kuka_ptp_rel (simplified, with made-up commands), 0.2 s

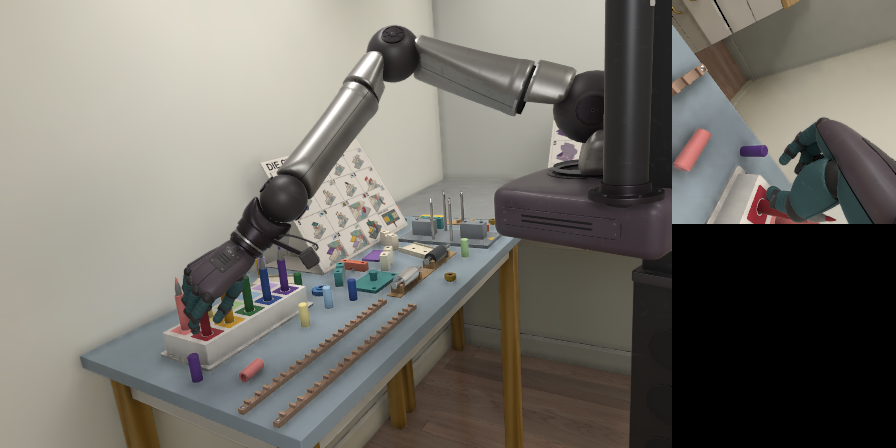R joints -28 69 46 84 55 -16 -144, 401 576 86, 49 16 -85, -26 96 3, 16, tips 15 25 124, 15 69 126, 6 43 74, -10 40 66, -22 40 59. Torso joints 736. Base. Camera -356 853 420, 78 -58 -25, -61 -78 -11

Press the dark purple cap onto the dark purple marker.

PTP_REL {A1 -8.52, A2 -4.30, A3 -14.13, A4 -2.69, A5 11.74, A6 9.98, A7 1.58}
GRIP(16.0)
SET_little({little_x 0.8, little_y -1.1, little_z 0.5})
